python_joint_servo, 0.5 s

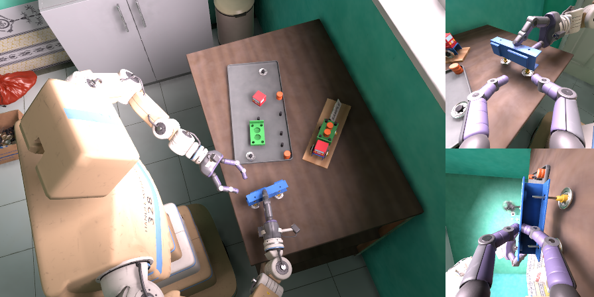R joints 48 28 -111 60 42 40 -110, 426 -56 80, 27 96 0, 2 -1 -100, 0, tips 0 -6 145, 0 7 146. L joints 24 37 -75 110 6 -22 125, 367 21 66, 55 -73 -41, -80 -60 0, 40, tips 0 29 146, 0 -28 147. Torso joints 538. Base. Camera 222 -399 1257, 11 42 -90, 93 -37 -6
right.servo_j([0.836, 0.489, -1.944, 1.048, 0.733, 0.705, -1.918])
right.gripper.move(0.000)
right.move_thumb(0.000, -0.006, 0.145)
right.move_index(0.000, 0.007, 0.146)
left.servo_j([0.415, 0.640, -1.311, 1.915, 0.107, -0.382, 2.190])
left.gripper.move(0.040)
left.move_thumb(0.000, 0.029, 0.146)
left.move_index(0.000, -0.028, 0.147)
torso.move(0.538)
base.move(0.000, 0.000, 0.000)

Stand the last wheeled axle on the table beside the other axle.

right.servo_j([0.790, 0.450, -1.906, 0.954, 0.738, 0.756, -1.910])
right.move_thumb(0.000, 0.014, 0.134)
right.move_index(0.000, -0.026, 0.123)
